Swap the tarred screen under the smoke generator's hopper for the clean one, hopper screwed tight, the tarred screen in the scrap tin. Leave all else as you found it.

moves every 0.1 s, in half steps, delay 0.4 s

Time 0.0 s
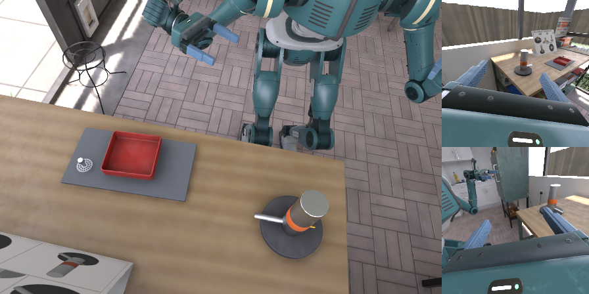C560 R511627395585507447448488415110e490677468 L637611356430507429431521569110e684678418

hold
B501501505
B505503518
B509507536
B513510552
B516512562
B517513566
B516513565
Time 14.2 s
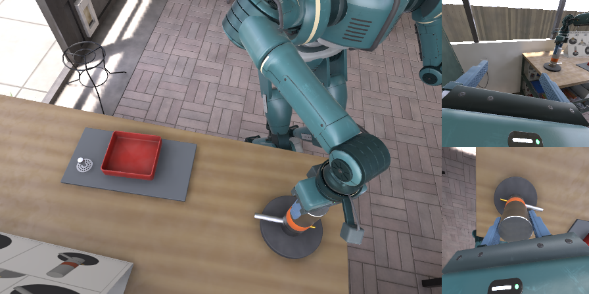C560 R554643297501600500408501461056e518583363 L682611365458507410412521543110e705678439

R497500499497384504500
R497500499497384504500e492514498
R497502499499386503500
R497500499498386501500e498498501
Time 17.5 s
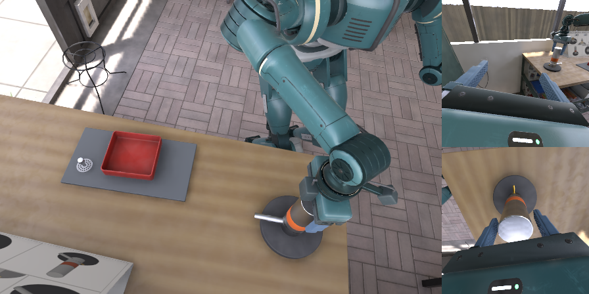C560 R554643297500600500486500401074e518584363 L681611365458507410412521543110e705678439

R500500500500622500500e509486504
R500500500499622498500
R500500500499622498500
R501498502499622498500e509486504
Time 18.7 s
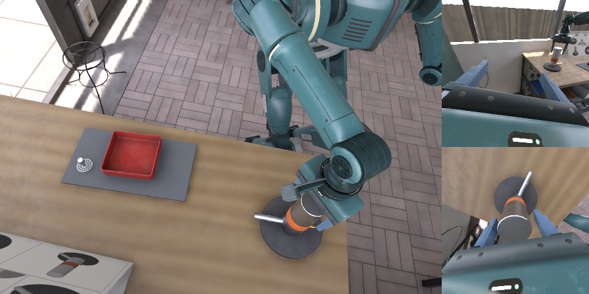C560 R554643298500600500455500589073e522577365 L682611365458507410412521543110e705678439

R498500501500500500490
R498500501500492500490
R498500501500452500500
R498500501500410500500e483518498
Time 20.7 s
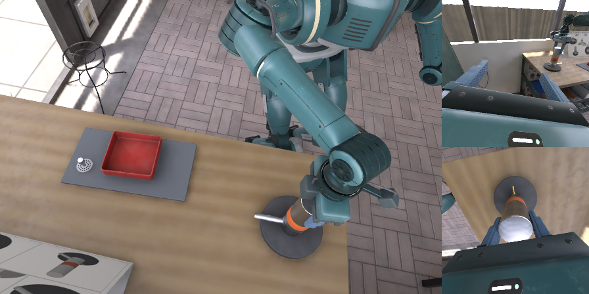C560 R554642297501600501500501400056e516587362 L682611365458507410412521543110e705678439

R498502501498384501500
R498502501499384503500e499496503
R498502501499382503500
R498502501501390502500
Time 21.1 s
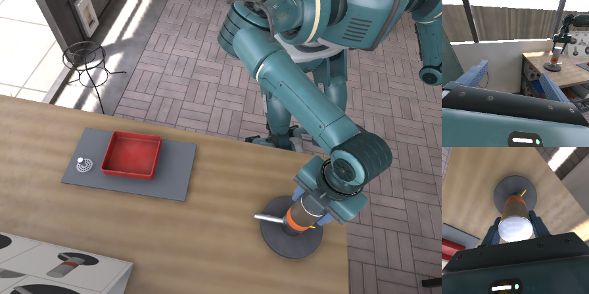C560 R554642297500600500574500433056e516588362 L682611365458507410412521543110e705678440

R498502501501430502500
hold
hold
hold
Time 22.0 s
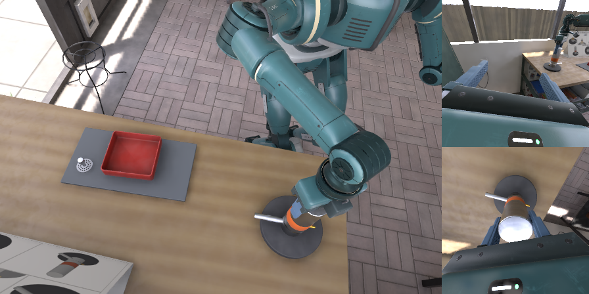C560 R554642297501600500595499531056e515588362 L682611365458507410412521543110e705678439

hold
R500500500500526500500
R500500500497574499500
R500500500497608499500
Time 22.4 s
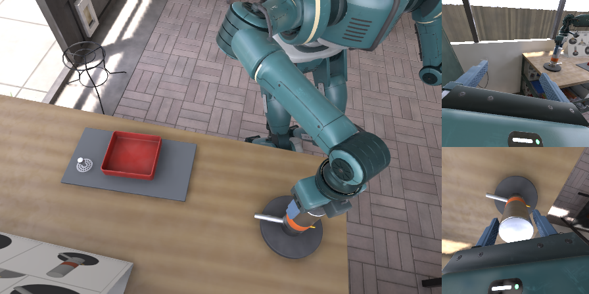C560 R554642298500600500595500531071e516588362 L682611365458507410412521543110e705678439

R500500500499620498500
R500500500499622498500e507488501
R500498500499622498500
R500500500499622498500
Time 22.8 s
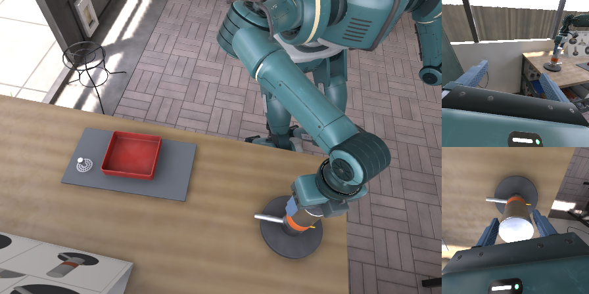C560 R554643298500600500600500507071e516587363 L682611365458507410412521543110e705678439

R502500499499622498500e507490501
R500500500499622498500
R500500500499622498500
R500498500499622498500
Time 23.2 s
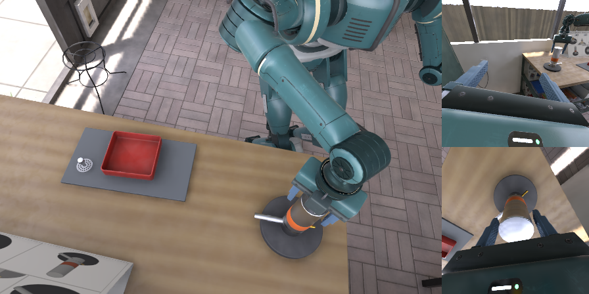C560 R554643298500600500569500427071e517584363 L682611365458507410412521543110e705678439

R500500500499622498500e508488502
R500500500499622498500
R500500500499622498500
R500498500499622498500
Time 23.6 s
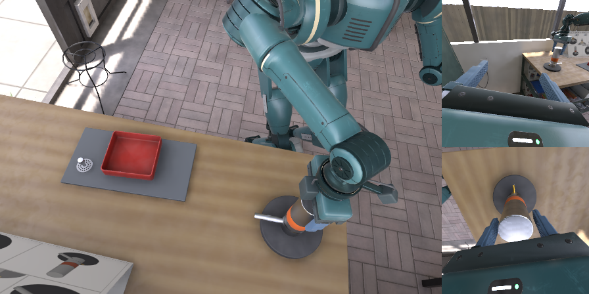C560 R554643298500600500486500401071e519581364 L681611365458507410412521543110e705678439

R500498500499622498500e508488502
R500500500499622498500e502498499
R500502500500622500500e497504499
R500502500500622500500e500502500
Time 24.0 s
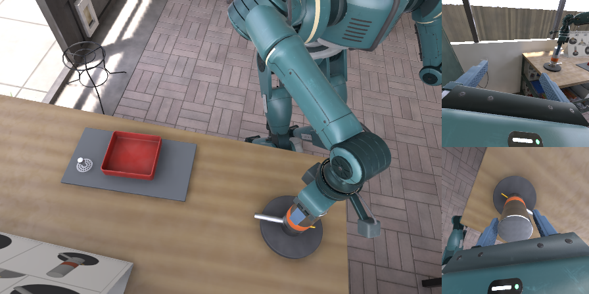C560 R554643298500600500414500449071e521578365 L682611365458507410412521543110e705678439

R500500500499622498500e500502500
R500500500499604498500e498502501
R500500500499574498500
R500500500500542500460
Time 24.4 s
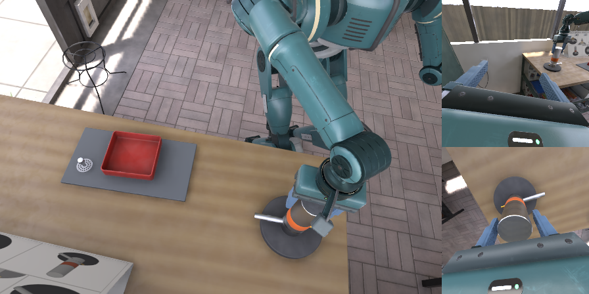C560 R554642298500600500407500536071e522577365 L682611365458507410412521543110e705678439

R500500500500516500460
R500500500500504500460
R500500500500500500460
R500500500500498500490
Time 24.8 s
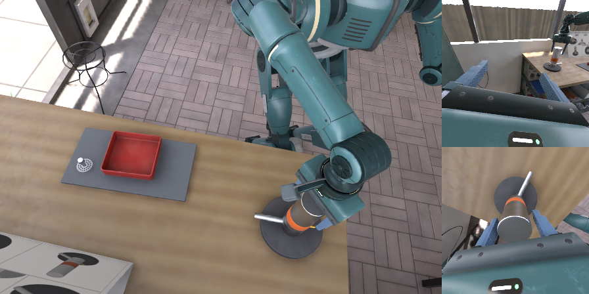C560 R554643297500600500455500589071e522577365 L682611365458507410412521543110e705678439

R500500500500498500490
R500500500500474500490
R500500500500430500500
R500500500500398500500
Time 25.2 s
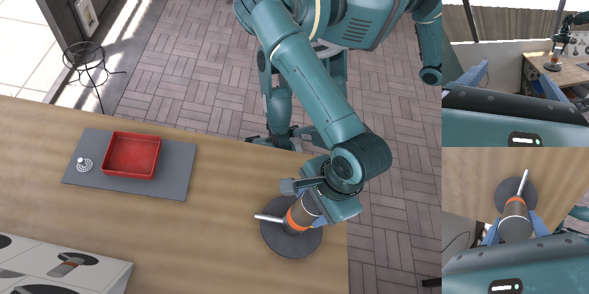C560 R554643297500600500462500593056e523576365 L682611365458507410412521543110e705678439

R498500501501388502500e484520495
R498500501501386502500
R498500501501384502500
R498500501501384502500
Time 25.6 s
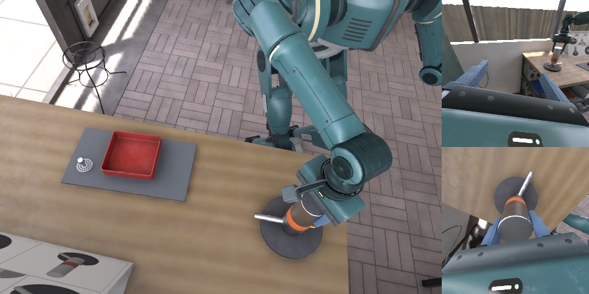C560 R554642297500600500442500581056e522577365 L682611365458507410412521543110e705678439

R498500501501386502500
R498500501500386504500e493516495
R498500501500386504500
R498500501500386504500
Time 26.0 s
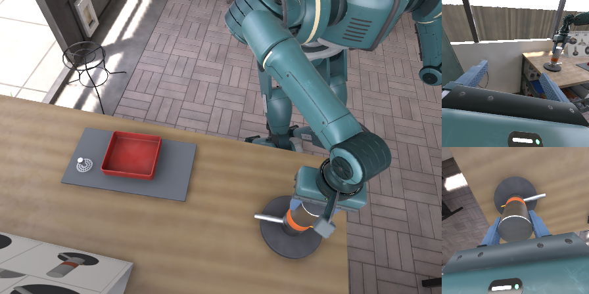C560 R554642297501600500401501511056e519581364 L682611365458507410412521543110e705678439

R498500501500384504500
R498500501499384503500e494514497
R498500501499386503500
R498500501499386503500
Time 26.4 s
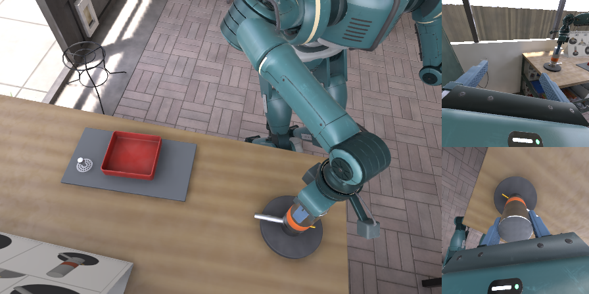C560 R554642297501600500425501433056e517584363 L682611365458507410412521543110e705678439

R498502501499386503500
R497502499499384503500
R497502499499384503500
R497502499499386503500
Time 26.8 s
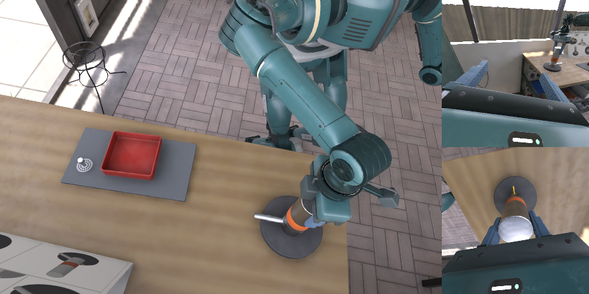C560 R554642297501600501500501400056e516587362 L682611365458507410412521543110e705678440

R497502499499386503500
R497498499499386503500
R497494499499386503500
R497492499499410503500
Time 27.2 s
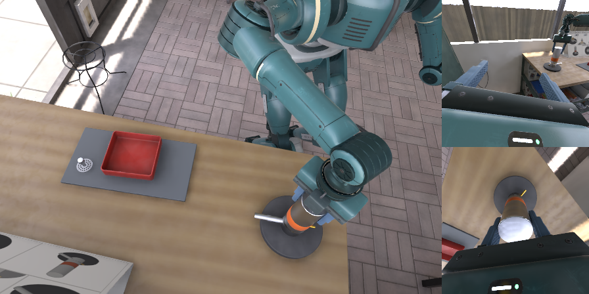C560 R554642297501600501575500434056e516588362 L682611365458507410412521543110e705678440

R500490500499454503500
R500492500
hold
hold
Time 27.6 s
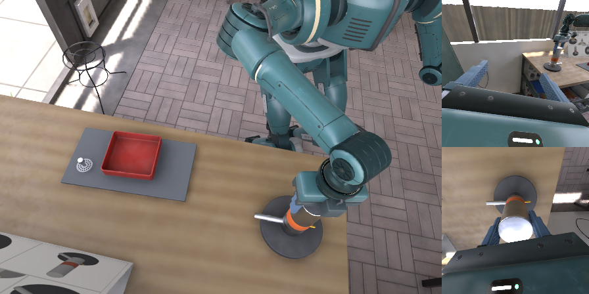C560 R554642297501600500599499512056e515589362 L682611365458507410412521543110e705678440

hold
R500472500499508498500
R499446503499518498500
R492432523500528500500e491480517
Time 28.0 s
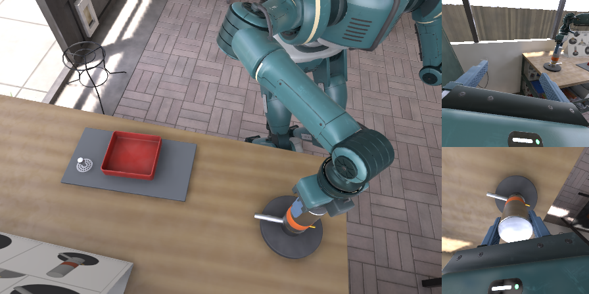C560 R554641297500600500595500531056e516588362 L681611365458507410412521543110e705678439

R483440547500534500500e468486529
R467472571500538500500
R460506591502540499500
R457524600502540499500
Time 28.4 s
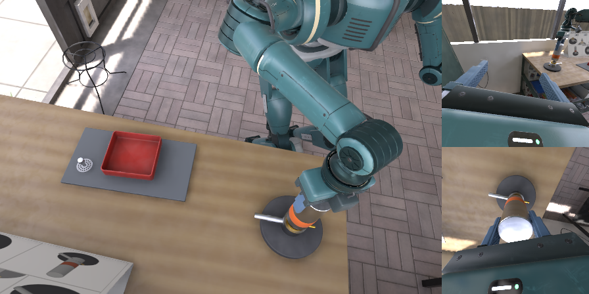C560 R553634298500600500597500523056e516586363 L682611365458507410412521543110e705678439

R460528600502538499500
R460538596502538499500
R462552588502538499500
R472572569502540499500
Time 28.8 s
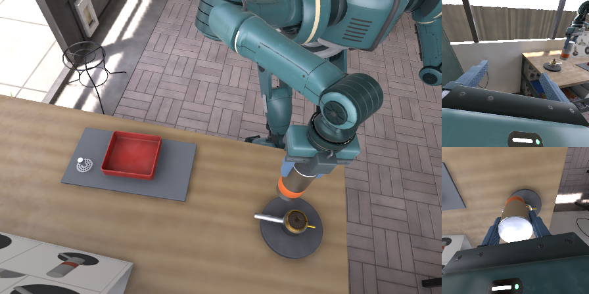C560 R546630314500600499600500495056e505586372 L681611365458507410412521543110e705678439

R483588547502538499500
R492584523502530499500
R498566508502518499500
R498542501500508500500
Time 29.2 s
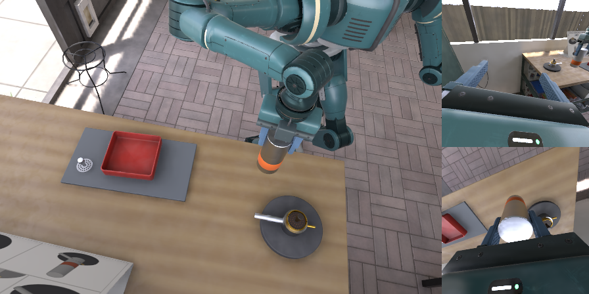C560 R538639333500600499594500467056e489598385 L681611365458507410412521543110e705678439

R500524500
R500510500
hold
hold
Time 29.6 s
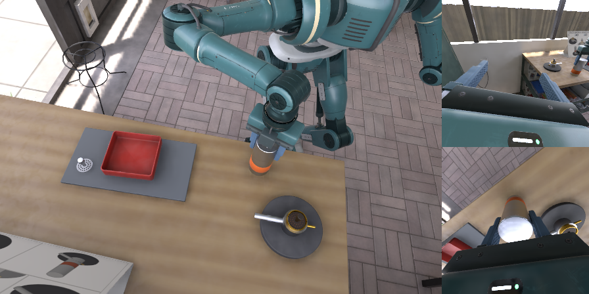C560 R536655337500600500586500450056e484609390 L682611365458507410412521543110e705678439

R500512500500500500520
hold
hold
hold
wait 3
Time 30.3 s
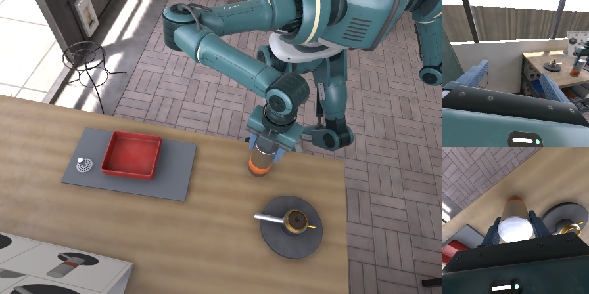C560 R536656337500600500586500449056e484610391 L682611365458507410412521543110e705678439

hold
R500490500500514500500
R500472500500536500500
R500452500500562500500
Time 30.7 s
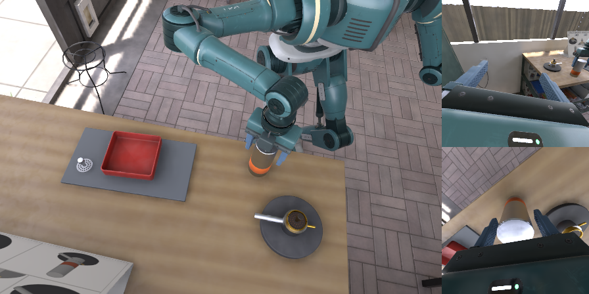C560 R536657337500600500586500449076e484611391 L682611365458507410412521543110e705678439

R500438500500586500500e505484493
R503436494496600497497e507482492
R507448484494604497500e507478492
R516468468487604493494e509478488
